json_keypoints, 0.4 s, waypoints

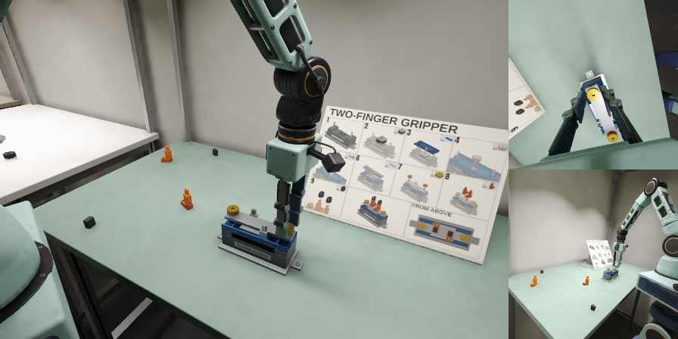R 470 -76 110, 0 0 -100, -98 -21 0, 36. Base. Camera 123 -346 460, 60 65 -47, 74 -67 1
{"arm": {"points": [470.0, -75.5, 230.1, 497.0, -69.8, 110.0, 442.6, -81.6, 110.1]}, "base": [0.0, 0.0, 0.000]}

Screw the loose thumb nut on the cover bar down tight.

{"arm": {"points": [470.1, -75.8, 229.9, 483.3, -50.8, 110.0, 456.7, -99.8, 109.8]}}
